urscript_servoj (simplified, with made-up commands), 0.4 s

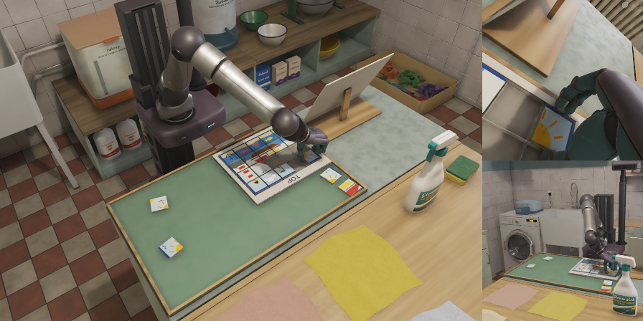R joints 3 38 23 83 31 53 -91, 547 239 38, 0 5 -100, 3 100 5, 52, tips 14 11 124, 23 78 125, 6 78 125, -10 43 56, -22 42 51. Torso joints 510. Base. Camera 1216 -446 950, -60 37 -70, 57 82 -5
servoj([0.0462, 0.6573, 0.4032, 1.4538, 0.5400, 0.9325, -1.5863])
rq_move(118)
set_thumb([0.014, 0.011, 0.124])
set_index([0.023, 0.078, 0.125])
set_middle([0.006, 0.078, 0.125])
set_ring([-0.010, 0.043, 0.056])
set_little([-0.022, 0.042, 0.051])
set_torso([0.510])
set_base([0.000, 0.000, 0.0000])

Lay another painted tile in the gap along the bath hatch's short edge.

servoj([0.0468, 0.6557, 0.4029, 1.4526, 0.5394, 0.9352, -1.5849])
rq_move(100)
set_thumb([0.015, 0.010, 0.124])
set_index([0.023, 0.083, 0.125])
set_middle([0.006, 0.083, 0.125])
set_ring([-0.010, 0.041, 0.063])
set_little([-0.022, 0.040, 0.056])
set_base([0.000, 0.000, -0.0001])
